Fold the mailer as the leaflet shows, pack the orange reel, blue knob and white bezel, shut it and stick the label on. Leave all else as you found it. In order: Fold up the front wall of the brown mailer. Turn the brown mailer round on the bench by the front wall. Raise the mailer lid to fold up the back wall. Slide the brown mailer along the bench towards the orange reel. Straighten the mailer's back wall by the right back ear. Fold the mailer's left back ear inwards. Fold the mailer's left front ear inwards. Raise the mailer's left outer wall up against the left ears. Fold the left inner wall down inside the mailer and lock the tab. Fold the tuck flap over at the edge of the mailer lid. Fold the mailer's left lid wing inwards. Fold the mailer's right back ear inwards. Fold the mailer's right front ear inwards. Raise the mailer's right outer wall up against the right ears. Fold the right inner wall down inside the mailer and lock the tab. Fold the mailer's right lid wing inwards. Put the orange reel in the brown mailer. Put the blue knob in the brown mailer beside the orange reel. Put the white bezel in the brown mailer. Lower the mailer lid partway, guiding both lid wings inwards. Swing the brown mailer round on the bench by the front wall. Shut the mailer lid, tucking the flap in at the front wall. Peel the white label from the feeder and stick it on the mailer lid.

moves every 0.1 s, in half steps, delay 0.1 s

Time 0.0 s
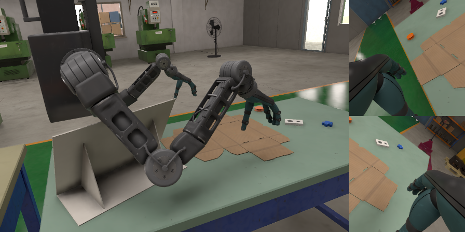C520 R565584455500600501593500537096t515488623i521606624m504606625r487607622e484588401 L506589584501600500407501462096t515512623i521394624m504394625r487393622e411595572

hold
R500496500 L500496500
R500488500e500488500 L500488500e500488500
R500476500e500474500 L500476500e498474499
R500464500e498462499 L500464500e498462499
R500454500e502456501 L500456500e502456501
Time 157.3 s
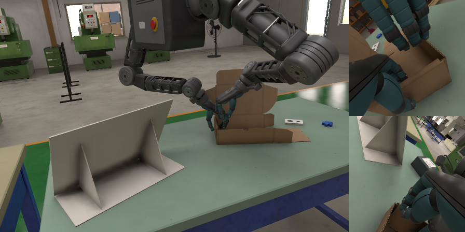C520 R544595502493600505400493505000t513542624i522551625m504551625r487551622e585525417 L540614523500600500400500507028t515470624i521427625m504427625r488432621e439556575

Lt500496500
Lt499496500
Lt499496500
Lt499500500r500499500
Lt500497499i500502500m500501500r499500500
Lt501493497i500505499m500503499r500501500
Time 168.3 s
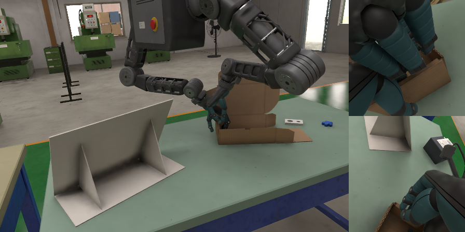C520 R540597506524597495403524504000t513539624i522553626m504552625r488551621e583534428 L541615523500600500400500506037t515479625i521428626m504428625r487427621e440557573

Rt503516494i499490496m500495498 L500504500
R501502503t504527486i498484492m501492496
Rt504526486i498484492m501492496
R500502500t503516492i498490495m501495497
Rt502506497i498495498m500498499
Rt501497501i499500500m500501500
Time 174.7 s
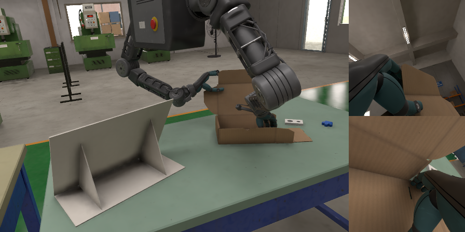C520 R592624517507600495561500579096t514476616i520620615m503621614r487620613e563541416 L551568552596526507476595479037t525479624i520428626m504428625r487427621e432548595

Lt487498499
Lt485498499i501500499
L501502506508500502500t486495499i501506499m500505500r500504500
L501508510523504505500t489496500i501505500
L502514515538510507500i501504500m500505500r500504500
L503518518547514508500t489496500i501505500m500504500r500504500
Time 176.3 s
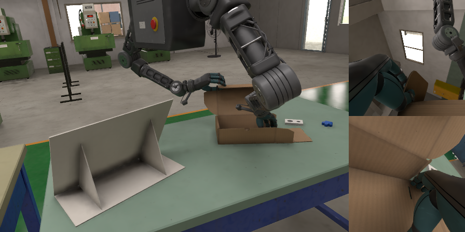C520 R592624517507600495561500579096t515476616i520620615m503621614r487620613e563541416 L552572553595528509472575560002t522456620i520437624m504441623r487439621e432538613

Lt494508502i501502499m500498501
Ri500490505 Lt494509502i501500500m500498501
L494506499t495509503i501499501
Lt496508502i501498501m500499501
Lt497508502
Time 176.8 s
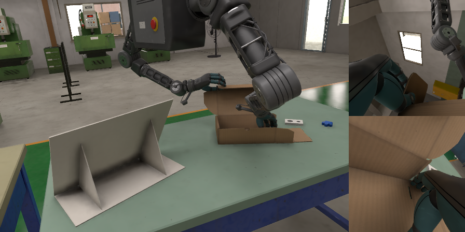C520 R592624517507600495561500579096t515477616i520620615m503621614r487620613e563541416 L552572553595528509472573562007t519461622i520438625m504440624r487442621e432538613

Lt496507501
L495504497493500500500t496508501m500499500r500499501
L495498492478496498500t497510501i501495500m500495500r500494501
L495492490464492497500t497513501i501492500m500491500r500490500
L496490488457490497500t498513501i501491500m500490500
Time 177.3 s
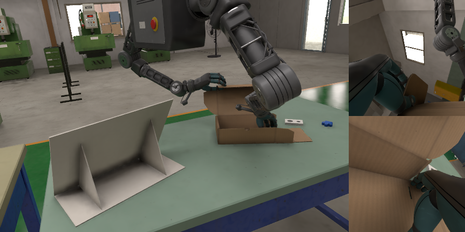C520 R592624517507600495561500579096t515477616i520620615m503621614r487620613e563541416 L552571553596528508472577557014t517466623i520437625m504437625r487440622e432539612

L497488486455488496500t498512501i500492500r500491500
Rt500512505i501491504 L497488486455488496500t499511501i500494501m500497500
L497490486456488494500t499510501i500495501
L494494487456488494500t499508501e497522456
L494494487456488494500e495520455
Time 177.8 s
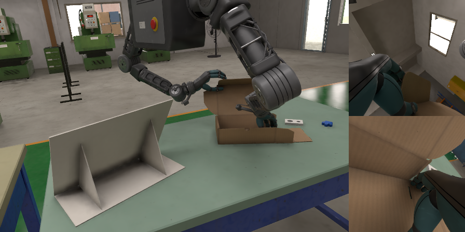C520 R592624517507600495561500579096t515477616i520620615m503621614r487620613e563541416 L551568550596527507472594521038t516479624i521426625m504428625r487428622e433544604

L491496488458488495500t499501500e496518457
L490496489458488495500t500492499i500503500m500501500e496516460
L483496490458488495500t500487498i500506499m500502499
L466496493463488496500t501485497i500508498m500503499
L440498498472490497500t500502500i501500500m500499500
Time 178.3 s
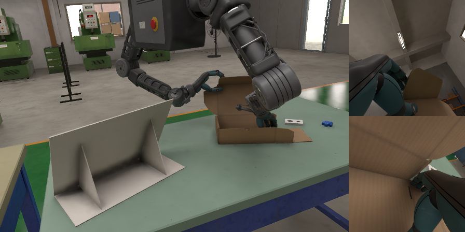C520 R592624517507600495561500579096t515477616i520621615m503621614r487620613e563541416 L549566547597525507477595480034t515476624i521428625m504428625r487428622e431548593

L421502498488498500500i500497501m500498501
L415506493514514508500t499508502
L423508488537528513500
L440512491549534516500
L452516494553536514500
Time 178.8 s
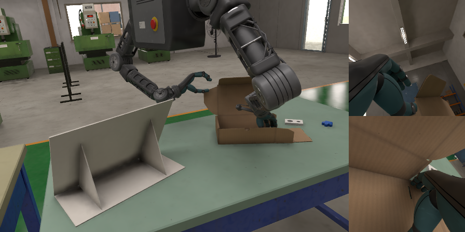C520 R592624517507600495561500579096t515477616i520621615m503621614r487620613e563541416 L531567544596529502472594482036t515478624i521428626m504428625r487428622e422539600

L460518496554538512500
L462522498552538511500e497442562
L462524500552536511500
L462528500552536511500
L466530505552538511500
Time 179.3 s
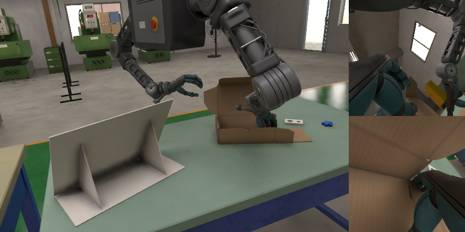C520 R592624517507600495561500579096t515477616i520621615m503621614r487620613e563540416 L520573543590543488464585538036t515479625i521428626m504428625r487428622e421524618

L470532507553538509500
L476536509553540509500
L495538509546538509500
L530536509535530512500e545502530
L542528507524520510500e548514525
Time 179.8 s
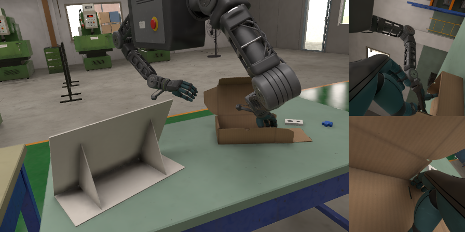C520 R592624517507600495561500579096t515477616i520621615m503621614r487620613e563540416 L514581544581556483478556580036t515479625i521428626m504428625r487428622e425513629

L527512505513510506500
hold
hold
hold
L537498497495492504500
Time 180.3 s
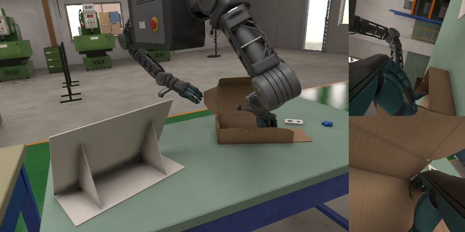C520 R592624517507600495561500579096t515477616i520620615m503621614r487620613e563541416 L520586545576563483485542589036t515479625i521428626m504428625r487428622e431515632

L571496492490484508500
L563494485481478512500
L532492487473474514500
L510492487468470513500
L504492486467470512500
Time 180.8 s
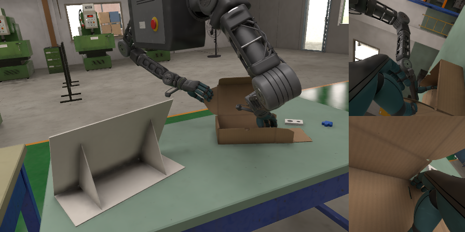C520 R592624517507600495561500579096t516477616i521620615m504621614r487620613e563541416 L531585543574566485472550582036t515479625i521428626m504428625r487428622e431525625

L502492482465468511500e470524453
L504492482464468509500e472526450
L507492481465466507500e472528443
L511492479466466505500e473528437
L516492474465466504500t503496499e480534429
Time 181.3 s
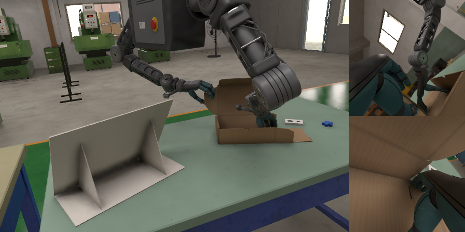C520 R592624517507600495561500579096t515477616i520620615m503621614r487620613e563541416 L533583538571568484445569548039t513482625i521428626m504428625r487427622e422531612

L526494469469470500500r500499500e490538428
L544494463489488491500t504494499e517546442
L558494463513506482500
L569494484530518478500t501493500
L567494506534520479500
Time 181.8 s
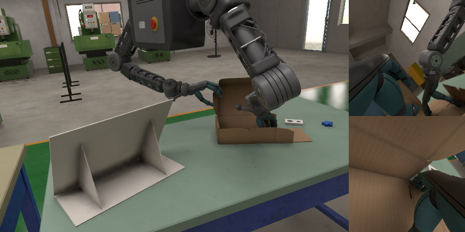C520 R592624517507600495561500579096t515477616i520621615m503621614r487620613e563541416 L541581531575564485440576525039t516482624i521428626m504428625r487427622e423542597

L542496512523514486500t499493499
L512498503511506493500t498495499
L479500485510510495500
L456500468519516493500t497499500
L444500465521518492500t497500500
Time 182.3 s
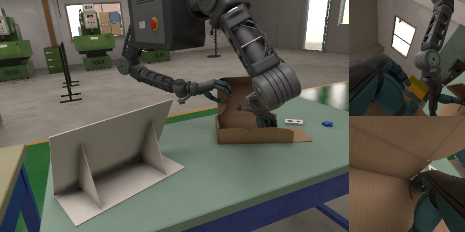C520 R592624517507600495561500579096t515477616i520621615m503621614r487620613e563541416 L551580530582556488454576546033t517475624i521428626m504428625r487427622e432545601

L440502463521518492500t498501500e486484515
L443502467521520492500t499501500e486484515
L444502468520518494500t500502500e489486514
L465502481t500502501e494490510
L486500492503504499500t501502501e498496503
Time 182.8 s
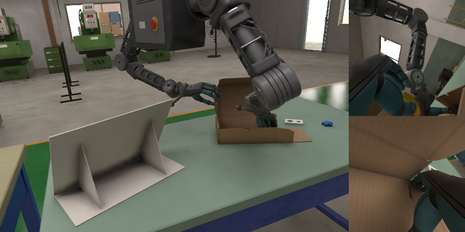C520 R592624517507600495561500579096t515477616i520620615m503621614r487620613e563541416 L536580520584553485470567568034t514476624i521428626m504428625r487427622e429541605

Le502500501
Lt501501500
hold
L497500501
R495522492495500504500
R503502499497500501500
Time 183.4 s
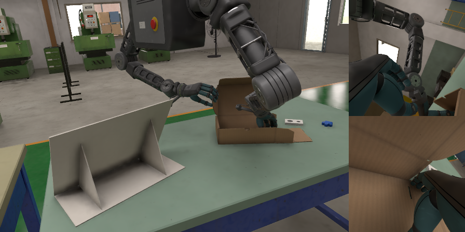C520 R592624517507600495561500579096t515477616i520620615m503621614r487620613e563541416 L535580519584553484472566570036t515479625i521428626m504428625r487427622e429540606

R505480503498498499500
R504456505
R503454502
R500476500t500487495i500507497m500501501
Ri500507497
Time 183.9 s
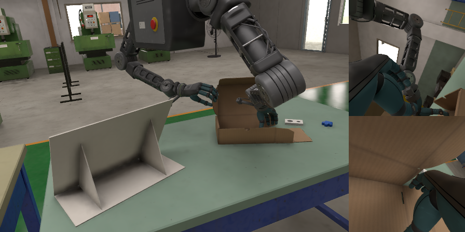C520 R592617518507600494561500579096t515488621i521612619m504619616r487620613e565538415 L535580519583553484472566570037t515479625i521428626m504428625r487427622e428540606

R499500502t500489495
hold
R521494501497500505500t500507504i500489507m500489507r500489507 L507502497491494499500t500511500i500489500m500489500r500489500
R555480503489500514500t500511507m500488508e554482519 L518504494471486498500t500523500i500477500m500481501r500483501
R586468506484498523500t500510506i500487507m500488507r500489507 L531506491456478499500t500530499i500474500m500473501r500474501
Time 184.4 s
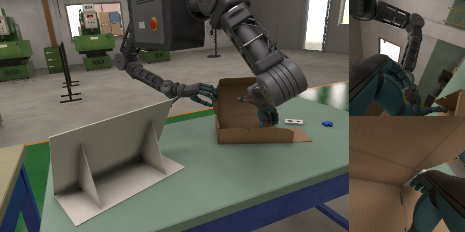C520 R595616518504600492561504579096t515478618i521614620m504614621r487614617e567538415 L535580519584552484470569565048t515484625i521421626m504421626r487421622e429541605

R595462509485494528500t500506503i500487504m500487503r500488503 L540504492453474499500t500532493i500466490m500465492r500466492
R584466524490488531500t500513503i500489502m500487501r500488501 L540502492454470502500t498523491i500475490r500473491
R574472541495482532500t500513502i500490501m500488500r500488500 L539500491457468509500t498515492m500484493
R560474558500474531500t500509501i500488500m500489500r500488500 L544498490461466518500t500507496m500494497r500493497
R546476566506468529500i500488500m500488500r500488500 L546500486466466524500t500503498
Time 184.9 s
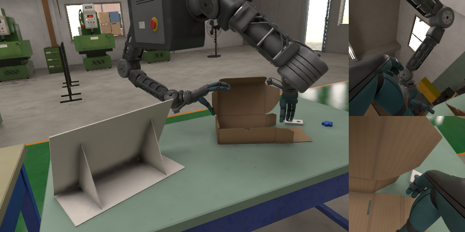C520 R616607524481596481548526584083t515497624i521595625m504594625r488595622e585533427 L545580517586548486455587522096t513524617i521382617m504382618r487382615e434549594

R533480565512464526500t500512500i500489500m500488500r500488500 L545506483471466532500t501501498e473508373
R524482560519464526500t500513500i500488500m500488500r500488500 L542516486477468537500t501500499e468496354
R515484552523466524500t500512500i500488500m500488500r500488500 L538524488483472543500
R508484545526468523500t500511500i500488500m500488500r500488500 L533532492490476548500e482468339
R500486538530472521500t500511500i500488500m500487500r500488500 L526532495496480549500e503466361
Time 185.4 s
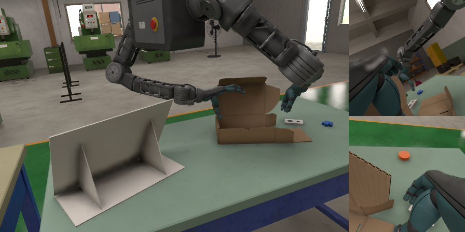C520 R623602540464592486513520597049t515511624i521575626m504575626r488576622e593534447 L556585514569572496428568487096t515525616i521381616m504381617r487380614e427550559

R494490529531476519500t500511500i500494500m500494500r500495500 L523530498499486547500e524482407
R483502520529480518500t500510500i500495500m500495500r500495500 L522526499501490548500e543506453
R467526508524488515500t500501500 L519526500504494551500e562526487
R462540498519496512500t501509498i500492498m500495498 L517526499506496555500e577534498
R474528493t500505500i500499500m500499500 L515530495508496556500e589534496
